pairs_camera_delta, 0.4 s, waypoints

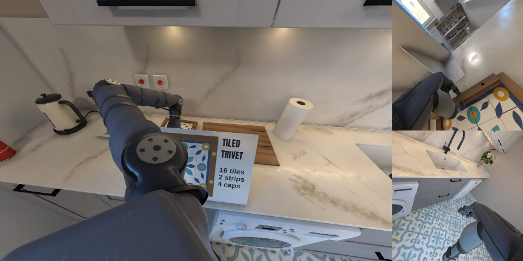R 521 459 -23, 0 73 68, 91 -28 30, 96, tips 15 -12 123, 21 106 124, 4 106 125, -13 107 122, -28 104 102. L -137 61 741, 0 73 68, 17 -67 72, 6, tips 17 -32 124, 16 -61 125, 6 -45 63, -10 -43 56, -22 -42 51. Base. Head 66 43. Camera 598, 0 -73 -68

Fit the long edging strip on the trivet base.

R: position x=+1 y=+0 z=+0 | L: position x=+1 y=+5 z=+5 rotation rx=+0.0 ry=-0.1 rz=-0.1 grip=-6 thumb thumb_x=+4 thumb_y=-21 thumb_z=-8 index index_x=+3 index_y=+21 index_z=-8 middle middle_x=+0 middle_y=+0 middle_z=+0 ring ring_x=+0 ring_y=+0 ring_z=-1 little little_x=+0 little_y=+0 little_z=+0 | base forward=+0 left=+0 turn_left=+0.0
